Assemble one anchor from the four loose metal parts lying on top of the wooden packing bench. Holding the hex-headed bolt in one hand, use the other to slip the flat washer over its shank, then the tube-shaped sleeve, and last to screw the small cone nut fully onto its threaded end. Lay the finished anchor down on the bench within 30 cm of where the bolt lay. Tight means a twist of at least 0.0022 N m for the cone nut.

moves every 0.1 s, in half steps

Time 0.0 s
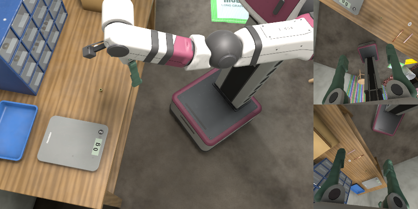C568 R508668427500600500556500417100e517586480 L482671346500600500444500583100e540631337

hold
R500494500e500494500 L500494500
R500480500e500480500 L500480500e500480500
R500468500e500468500 L500468500e500468500
R502466500e500464500 L502466500e500468500
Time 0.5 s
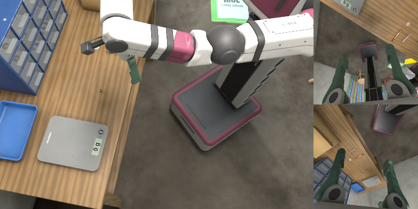C568 R507663427500600500556500417100e517582480 L482666346500600500444500583100e540627337

R502474500e500474500 L502474500e500476500
Re500488500
hold
hold
hold
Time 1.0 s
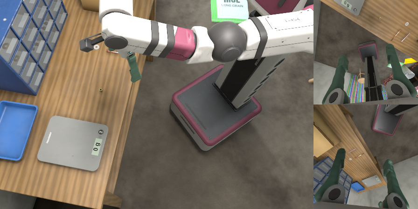C568 R508661427500600500557500417100e517579480 L482664346500600500444500583100e540624337

hold
R500502496498508496460 L500500498504492502460
R500504492494520492460 L500502496508480504460
R498506490492530486460 L498506494514470508460
R494506486490538482500 L496508492518462510500
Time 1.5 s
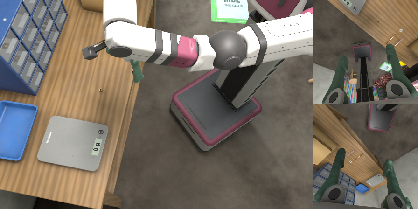C568 R507662426508600494541492409099e516581481 L482664346495600508430491571099e541628334

R492508482488548478500 L494510490522452508500
R492510482488554474460 L494510488528446508460
R490510484488556470460 L496508488530444506460
R488510484488556470460 L496508490532444504460
R488510484488556470460 L496508490532444502461
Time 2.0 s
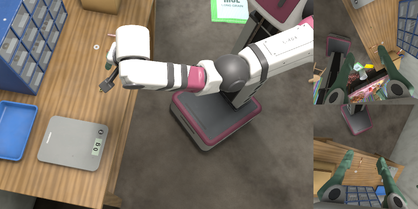C568 R504664421526593474485477404058e512592487 L480667342480594528406473521058e545639326

R488510486490556468460 L494508490534444500500
R486510488490554466460 L494508490536446498500
R486508488490554466460 L496508488538448496500
R486508490490554464465 L496508488538448494500
R484508492488552464500 L496508488538448492500
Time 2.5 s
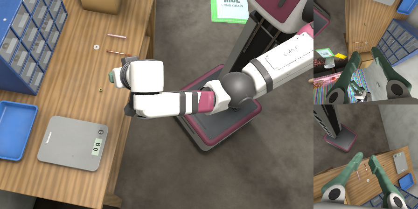C568 R500667418535578448432483429013e513604493 L479669339464582545409481463032e551648320

R482508494488552464500 L496508490540450490500
R482508494488552462500e520568530 L494506490542452490500
R482506494486550462500e522558526 L494506490542452488500
R480506494486550462500e522536520 L496506490544452486500
R480506498486550460500 L496506488546454486500
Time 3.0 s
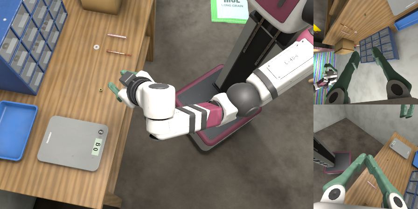C568 R494669417528557423404508472000e518618500 L477671336450566556436515424032e558657317

R480506498484550460500 L496506488546456486500
R478506500484548460500 L496506488546458486500
R474506502484548460500 L496508490548460484500
R472506504482548460500 L496506490548460484500
R474506504482546458500 L496506488548462482500
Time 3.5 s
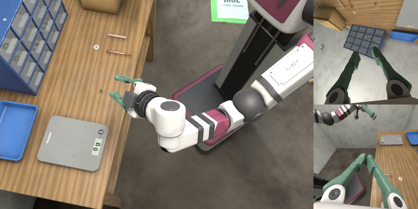C568 R487670418506535406412545512000e528631506 L476673333436549559474559423032e564665317

R474506504482546458500 L496506488550464481500
R472506506480546458500 L496506488552464483500
R470506508480546458500 L496506488552466483500
R470508510480544458500 L496506488552466481500
R472510510478544456500 L496506488554468481500
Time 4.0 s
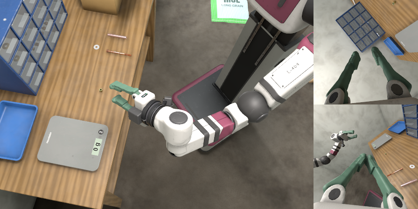C568 R479672420475520405448580530000e539643507 L475674330424532556509591459032e570672318

R472512510476544456500 L496506488554470483500
R472512510476542456500 L496506488556470483500
R472512510476540456500 L496506488556470483500
R474514510476538454500 L496506488556472483500
R474516508474538454500 L496506488558474485500
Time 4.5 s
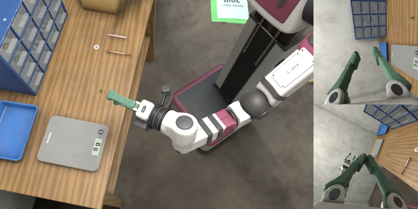C568 R472676423447515417499598518000e549656504 L473676326413517547528595517032e574678323

R474518506474538454500 L496506486558474485500
R476520506474536454500 L496506486558474485500
R478522504472536454500 L496506486558476487500
R480522502472536452500 L496506486560478489500
R480524500472534452500 L498508488560478489500
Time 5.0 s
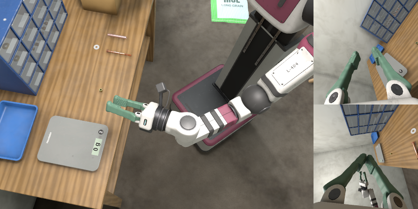C568 R465682424429523434544588484000e555669497 L472678322406506532528564571032e578682329

R480528500470534452500 L498508488560478489500
R480532500470534452500 L496506486560478491500
R480534498472532452500 L496506486560478493500
R480536494472532452500 L498506488554482493500
R482540492472534452500 L498506490544486496500
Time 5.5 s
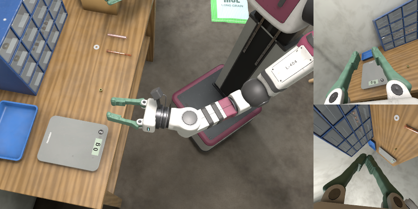C568 R460691423424540449565551444000e553680486 L471680319401501515515515598032e579685335

R482546490473534450500 L498504492532488498500
R480548488473534450500 L498502494524492498500
R478552488475534448500 L500502498512496498500
R478556486477534448500
R476560486479534448500 L500500500
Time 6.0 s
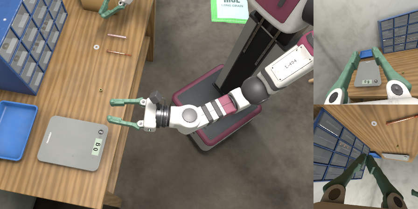C568 R454706420435564460554503416000e542687473 L471680318400500510510500600032e580686337

R476562486479536448500
R474562486481536448500
R474560488483536448500
R476556490485538450500
R478552492487538450500
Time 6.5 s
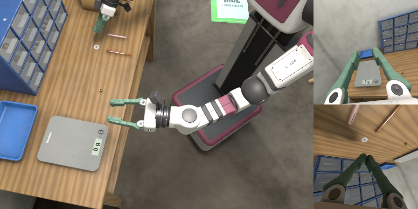C568 R447723416459585466514469406000e526686461 L471680318400500510510500600032e580686337

R482542494488536456500
R486532498490530464500
R490522500494522474500
R494514500496516482500
R498506498498510490500
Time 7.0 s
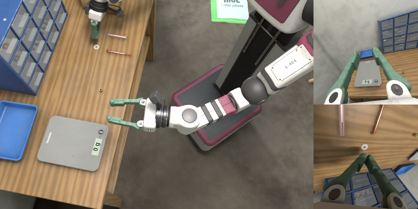C568 R443731415476591467483463409000e515682455 L471680318401500510510500599032e580686337

hold
hold
hold
R498508496
R494518492500498502500
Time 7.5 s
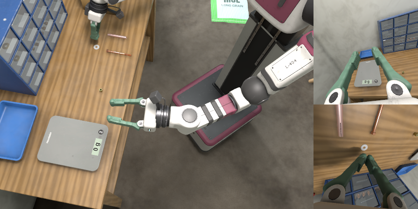C568 R443732415476591467482463409000e515682453 L471680318401500510510500599032e580686337

R492526488
R490530484
R492528484
R494520490
R498508496
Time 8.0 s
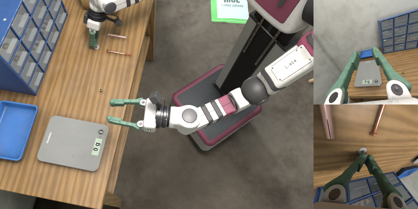C568 R441739411476591467483463409000e513683447 L471680318400500510510500600032e580686337

R500502500
hold
hold
hold
R500502498
R498504498
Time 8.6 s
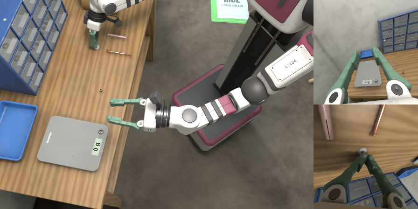C568 R441739411476591467483463409000e513683447 L471680318401500510510500599032e580686337

R498506498
R498506498
R496508498
R496508496
R498508496
